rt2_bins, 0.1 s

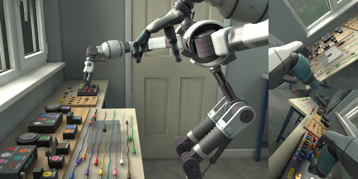R 783 -316 55, 15 3 -99, 5 100 3, 10, tips 24 36 133, 27 78 135, 9 54 87. L 361 582 370, 0 0 -100, -100 0 0, 119, tips 22 14 152, 30 -130 154, 6 -130 154. Base. Camera 444 1503 487, 0 -97 -25, -100 0 0

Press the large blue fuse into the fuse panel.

0 128 128 126 128 128 128 255 128 128 128 128 128 128 128 128 128 128 128 128 128 128 128 0 128 128 128 128 128 128 128 128 128 128 128 128
